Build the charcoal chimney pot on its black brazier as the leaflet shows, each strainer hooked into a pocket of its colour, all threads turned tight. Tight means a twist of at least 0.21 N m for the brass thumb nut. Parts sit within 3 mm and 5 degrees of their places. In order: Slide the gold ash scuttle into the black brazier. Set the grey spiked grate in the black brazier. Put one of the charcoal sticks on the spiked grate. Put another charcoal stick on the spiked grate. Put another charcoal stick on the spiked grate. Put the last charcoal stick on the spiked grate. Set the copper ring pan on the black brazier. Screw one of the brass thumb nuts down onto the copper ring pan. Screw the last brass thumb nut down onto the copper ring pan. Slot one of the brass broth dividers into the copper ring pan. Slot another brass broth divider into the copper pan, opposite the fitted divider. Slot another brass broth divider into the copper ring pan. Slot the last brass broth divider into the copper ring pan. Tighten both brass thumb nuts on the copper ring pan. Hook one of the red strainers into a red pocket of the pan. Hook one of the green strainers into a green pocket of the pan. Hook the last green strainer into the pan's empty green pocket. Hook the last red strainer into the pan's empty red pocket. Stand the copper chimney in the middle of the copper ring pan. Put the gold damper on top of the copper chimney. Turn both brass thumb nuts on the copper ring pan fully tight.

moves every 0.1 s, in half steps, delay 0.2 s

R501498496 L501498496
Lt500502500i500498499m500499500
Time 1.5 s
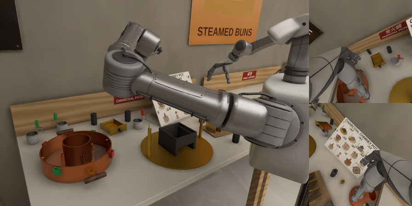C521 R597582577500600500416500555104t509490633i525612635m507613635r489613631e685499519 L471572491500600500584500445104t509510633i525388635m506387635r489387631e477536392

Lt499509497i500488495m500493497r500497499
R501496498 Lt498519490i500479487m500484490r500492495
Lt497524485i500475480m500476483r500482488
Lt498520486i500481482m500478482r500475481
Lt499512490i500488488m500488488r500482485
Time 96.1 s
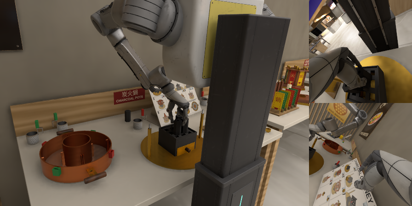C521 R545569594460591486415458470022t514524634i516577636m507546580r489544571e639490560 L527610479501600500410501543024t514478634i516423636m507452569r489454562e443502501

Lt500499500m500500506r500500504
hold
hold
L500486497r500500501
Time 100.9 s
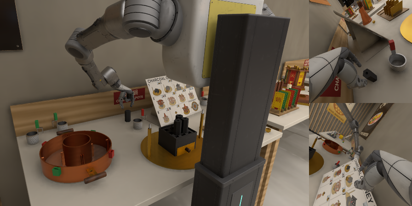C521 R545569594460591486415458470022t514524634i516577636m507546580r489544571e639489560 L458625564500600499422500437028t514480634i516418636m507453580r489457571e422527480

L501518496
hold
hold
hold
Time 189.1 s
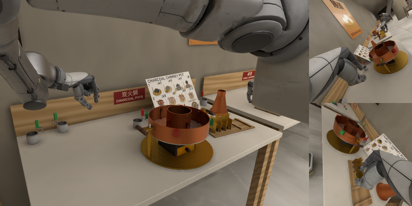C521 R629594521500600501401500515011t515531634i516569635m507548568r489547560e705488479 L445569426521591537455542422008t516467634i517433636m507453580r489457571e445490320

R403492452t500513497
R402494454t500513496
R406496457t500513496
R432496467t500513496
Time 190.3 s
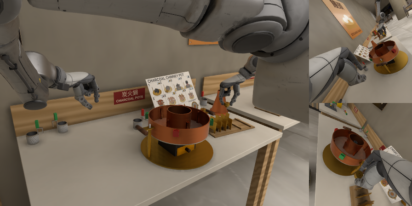C521 R588592502499600499401499515012t515531634i516569635m507548568r489547560e663472505 L445569426521591537455542421008t516467634i517433636m507453580r489457571e445490320

R489514489t500513497e481520511
R495506494t500513497e494512505
Rt500513496e502506501
Rt500513496
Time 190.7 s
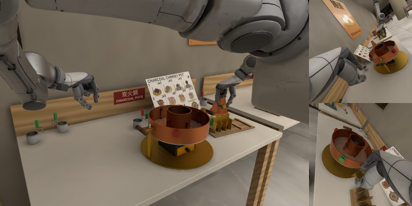C521 R583594500500600499401500515012t515531634i516569635m507548568r489547560e656473507 L445569426522591537455542422008t516467634i517433636m507453580r489457571e445490319

Rt500513496
Rt500513496 B504502500
Rt500513497 B509506500
Rt500513497 B511507500
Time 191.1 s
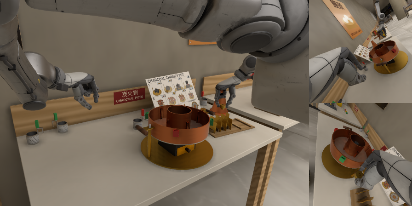C521 R583594500500600499401500515011t515531634i516569635m507548568r489547560e656473507 L445569426522591537455542422008t516467634i517433636m507453580r489457571e445490320

Rt499513497 L496502502500500500500
Rt500513496
Rt499513496
Rt499513496
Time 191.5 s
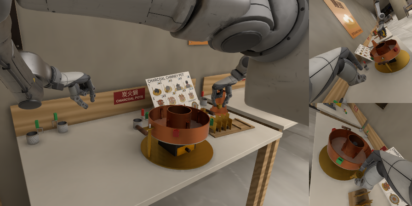C521 R578594502500600499401500515012t515531634i516569635m507548568r489547560e653474509 L440570428522591536455542421008t516467634i517433636m507453580r489457571e441490321

Rt499513496
Rt499513497
Rt499513497
Rt499513497
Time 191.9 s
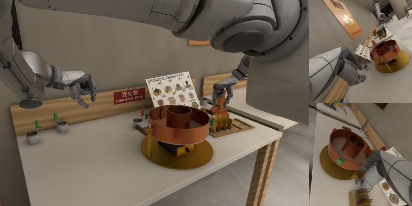C521 R580594501500600500401500515012t515531634i516569635m507548568r489547560e653473509 L442568427521591537455542422008t516467634i517433636m507453580r489457571e442490321

Rt499513496
Rt499513496
Rt499513496
R494486495500504500500t499513496e504504498
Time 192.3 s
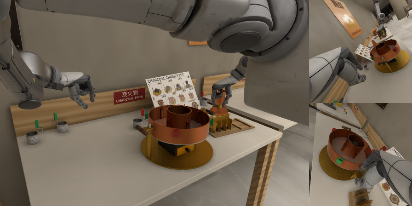C521 R579594501500600499401500515012t515531634i516569635m507548568r489547560e653473509 L441569428521591537455542422008t516467634i517433636m507453580r489457571e441490321

R479468491500508500500t499513496e516498495
R458458480502514501500t499513497e498496499
R436462468502520501500t499513497e457488510
R418474462500524500500t499513497e418496517
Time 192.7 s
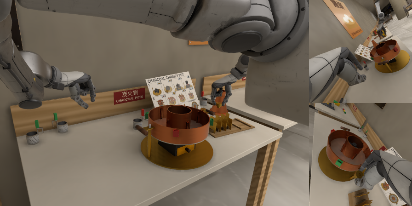C521 R577591500500600499402500517012t515531634i516569635m507548568r489547560e654473508 L441569428521591537455542422008t516467634i517433636m507453580r489457571e441490321

R406486457502526501500t499513496e404514522
R405494456502526501500t499513496e401534519
R403498455502526501500t499513496e407548519
R404498453502524501500t499513496e412560515
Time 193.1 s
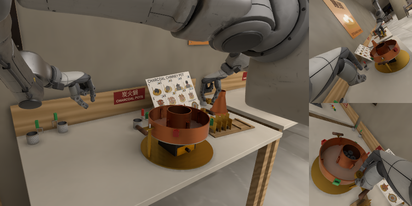C521 R561585493500600499406500533012t515531634i516569635m507548568r489547560e640472511 L441569427521591537455542422008t516467634i517433636m507453580r489457571e441490321

R404498453502524501500t499513497e401556507
R404496453502526501500t499513497e381536493
R402496454502526501500t499513497e368518481
R400496455502526504500t499513496e371514470
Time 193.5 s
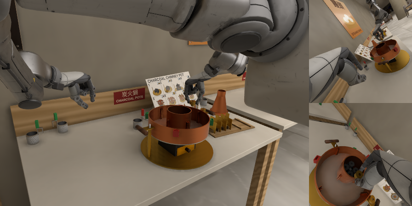C521 R543585485501600499412501547012t515531634i516569635m507548568r489547560e621482514 L441569427521591537455542422008t516467634i517433636m507453580r489457571e442490321

R400498455502526504500t499513496e376512464
R405500456502526501500t499513496e382516456
R406502457502524501500t499513496e388520448
R411516458502524501500t499513496e396534444
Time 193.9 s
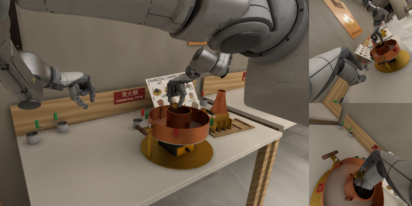C521 R519586475500600500424501565012t515531634i516569635m507548568r489547560e594485508 L441569427521591537455542422008t516467634i517433636m507453580r489457571e441490321

R414530461500524503500t499513496e406542445
R436544468500520503500t498513497
R464550482502514501500t498513497
R489544494502508501500t498513497
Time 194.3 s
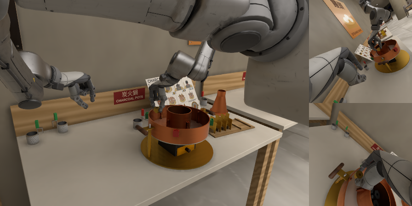C521 R499589466501600500437501578012t515531634i516569635m507548568r489547560e572491497 L441569427521591537455542422008t516467634i517433636m507453580r489457571e441490321

R500528500t498513496
R504514501t498513496
R504504498t498513496
Rt498513496
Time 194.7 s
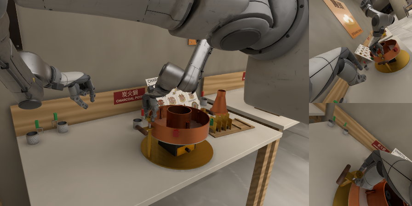C521 R494598464501600500443500582012t515531634i516569635m507548568r489547560e566500492 L441569427521591537455542422008t516467634i517433636m507453580r489457571e441489321

R501500498t498513496
Rt498513496
Rt498513497
Rt498513497
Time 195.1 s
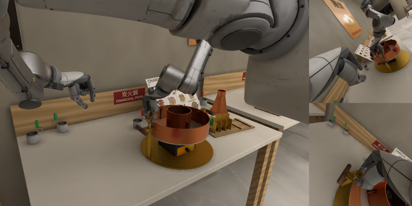C521 R494599464500600500443500582012t515531634i516569635m507548568r489547560e566501492 L441569427521591537455542422008t516467634i517433636m507453580r489457571e441489321

Rt498513497
R506498499t498513496
R507498501t498513496
Rt498513496
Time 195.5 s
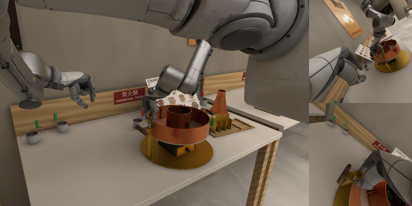C521 R494599464500600500443500582012t515531634i517569635m507548568r489547560e566501492 L441569427521591537455542422008t516467634i517433636m507453580r489457571e441490321

Rt498513496
Rt498513496
Rt498513496
R503498500499500502500t498513497
R503502500498500503500t498513497
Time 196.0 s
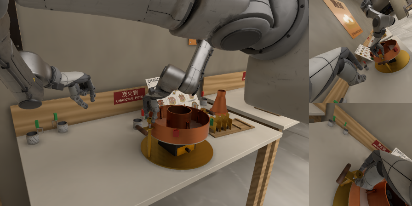C521 R495599464500600500443500582012t515531634i516569635m507548568r489547560e567501493 L441569427521591537455542422008t516467634i517433636m507453580r489457571e441490321

R503506500496500505500t498513497
R504508501t498513496
R504508501t498513496
R503508500t498513496
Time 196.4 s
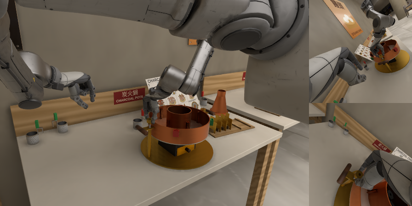C521 R495600464499600499443500582012t515531634i517569635m507548568r489547560e568502493 L441569427521591537455542422008t516467634i517433636m507453580r489457571e441490321

R502508497t498513496
R503508500t498513496
R503508500t498513496
Rt498513497
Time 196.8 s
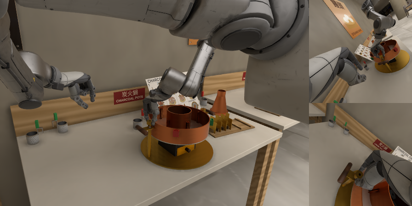C521 R495603464498600498443500582012t515531634i516569635m507548568r489547560e568504493 L441569427521591537455542422008t516467634i517433636m507453580r489457571e441490321

Rt498513497i502488497
Rt498513497
Rt498514496
R505500504t498509498i501492498
R506502515502500497500t499503499i500497499
R500504523504500495500t500499500i500501500
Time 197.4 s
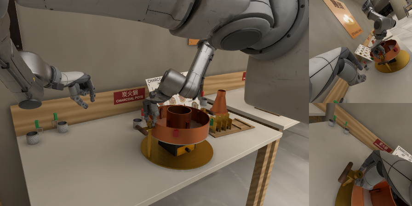C521 R495604464498600498443500582012t515531634i517569635m507548568r489547560e568506493 L441569427521591537455542422008t516467634i517433636m507453580r489457571e441490321

R477504510e481502482
R463500486e465502470
R487500462
R523500454t502510499
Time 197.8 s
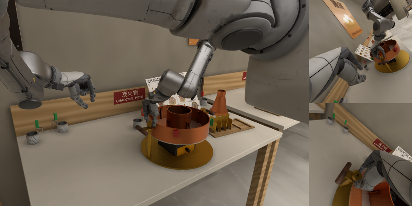C521 R494604466500600500443500582018t514524635i517568635m507548568r489547560e567505492 L441569427521591537455543422008t516467634i517433636m507453580r489457571e441489321

R549496482m500500502r500499502
R554498522t500501500m500499505r500498504e533494529
R528502552r500498504e526490522
R488500549i500488498e506496505
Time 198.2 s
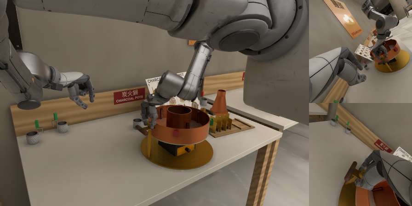C521 R494604460500600500442500582017t515530634i518578637m507548569r489547560e565506491 L440569427522590537455543422008t516467634i517433636m507453580r489457571e441490321

R455498513i500495499m500500502r500500502e479502481
R451498475i499500500r500500502e460506466
R479498448e468506473
R518498451t502512498
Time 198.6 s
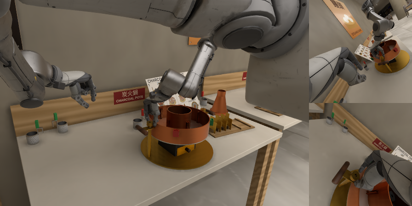C521 R495605468500600500443500582017t514526635i517570635m507547573r489545564e567505493 L442569428521591537455542422008t516467634i517433636m507453580r489457571e441489321

R549496485t501506499i500501500m499500501r500499501
R556498526t500501500m499500502r500499503
R529502553i500493499m500500503e526490522
R488500549t500498500i500489498
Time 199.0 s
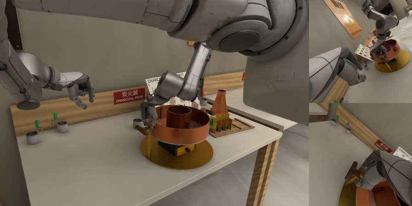C521 R493604459500600500442500582015t515530634i516575636m507547574r489545566e565506491 L440569427522590537455543422008t516467634i517433636m507453580r489457571e441490321

R453498514t500499500i500495499m500500502
R451500475i500499500
R479498448e469512471
R520498452t502512499e487506487
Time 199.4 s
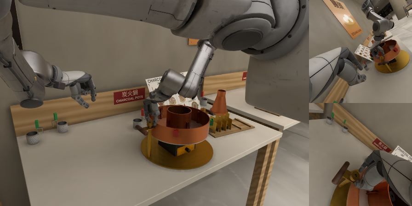C521 R495605468500600500443500582017t514526634i517571635m507547577r489544569e567505493 L442569428521591537455542422008t516467634i517433636m507453580r489457571e441490321

R552500485i500501500m500500501r500500501e513496513
R554500525t500501500
R528500552i499493499m500500501
R488498549t500498500i499489498
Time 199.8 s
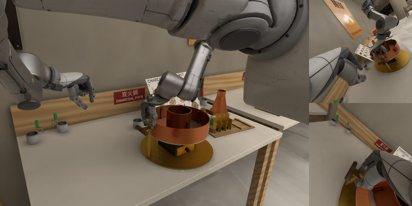C521 R493605459500600500442500582015t515530634i517575636m507547578r489544569e564505490 L441570427522590537455543422008t516467634i517433636m507453580r489457571e441490321

R455498513r500500501e479504481
R451500475i499499500e461508465
R479498448t501508499e468508470
R518498451t502512499i500501501e487508487
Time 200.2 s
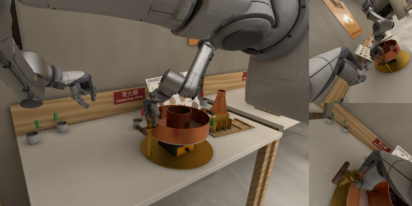C521 R494605468501600500443501582020t514523635i516571635m507547579r489544570e567505493 L442569428521591537455542422008t516467634i517433636m507453580r489457571e441489321

R551498484m500500501e515502514
R556498526t500501500e532494530
R528500552t500499500i499493498e529494525
R488498549t500498500i500488498e508496506
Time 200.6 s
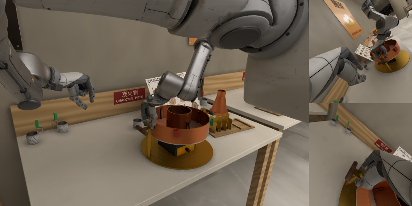C521 R494605459500600500442500582016t515531634i517578637m507547579r489544571e564505490 L441570427522590537455543422008t516467634i517433636m507453580r489457571e441489321

R455498513i500496499e479504481
R451500475i500499500e460508466
R479498448t501507499i500501500e468506473
R518498451t502512498
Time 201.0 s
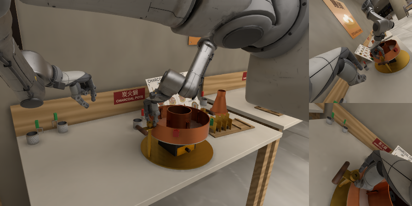C521 R494605468500600500443501582020t514523635i516570635m507546579r489544571e567505492 L442569428521591537455542422008t516467634i517433636m507453580r489457571e441489321

R549496485t501505499
R556498526t500501500
R529502553e526490522
R492500552i500489499
